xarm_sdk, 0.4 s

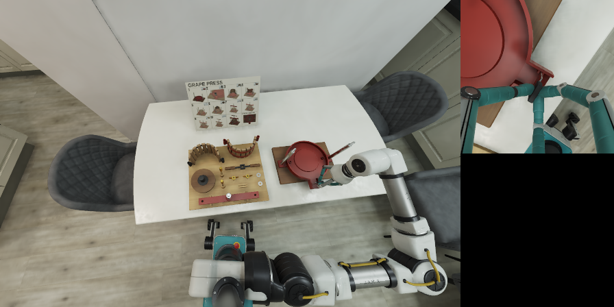R 453 -454 873, -1 0 -100, -99 -16 1, 2, tips 0 -11 198, 4 4 197, -4 4 197. Base. Camera 266 -8 1649, 39 2 -92, 4 -100 -1
arm.set_servo_cartesian([453.3, -454.2, 872.9, 179.7, 0.2, -80.8])
arm.set_gripper_position(10)
arm.move_thumb(0.0, -10.7, 197.6)
arm.move_index(3.6, 4.5, 196.7)
arm.move_middle(-3.9, 4.4, 196.7)
base.move(0.0, 0.0, 0.0)

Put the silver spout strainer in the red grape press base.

arm.set_servo_cartesian([453.2, -454.3, 868.7, 179.7, 0.2, -80.8])
arm.set_gripper_position(126)
arm.move_thumb(0.0, 11.4, 188.7)
arm.move_index(-20.4, -11.5, 183.7)
arm.move_middle(20.1, -11.6, 183.7)
